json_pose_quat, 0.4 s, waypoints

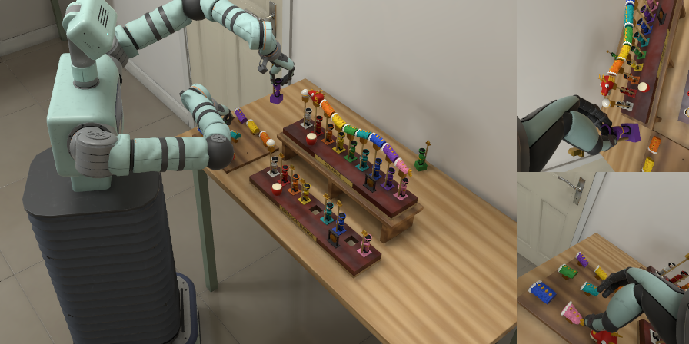R 367 177 122, -13 19 -97, 90 44 -3, 40, tips 13 13 105, 20 65 106, 5 66 106. L 556 113 320, -21 25 -94, -97 -17 17, 14, tips 13 -25 104, 20 -50 105, 5 -52 105. Base. Camera 327 -1460 1381, 8 74 -67, 99 -12 -2
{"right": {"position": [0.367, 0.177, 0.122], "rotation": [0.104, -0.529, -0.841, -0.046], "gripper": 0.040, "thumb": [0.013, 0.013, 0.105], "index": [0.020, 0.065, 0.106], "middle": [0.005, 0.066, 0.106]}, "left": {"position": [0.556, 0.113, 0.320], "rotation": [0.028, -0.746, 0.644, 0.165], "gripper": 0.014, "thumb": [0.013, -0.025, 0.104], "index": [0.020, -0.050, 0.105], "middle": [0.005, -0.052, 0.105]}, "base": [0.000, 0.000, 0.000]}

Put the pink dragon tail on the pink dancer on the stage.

{"right": {"position": [0.361, 0.184, 0.084], "rotation": [0.113, -0.519, -0.846, -0.050], "thumb": [0.013, 0.012, 0.105], "index": [0.020, 0.066, 0.106]}, "left": {"position": [0.528, 0.061, 0.304], "rotation": [-0.006, -0.864, 0.476, 0.165], "gripper": 0.000, "thumb": [0.013, -0.034, 0.101], "index": [0.019, -0.046, 0.104], "middle": [0.005, -0.047, 0.103]}}
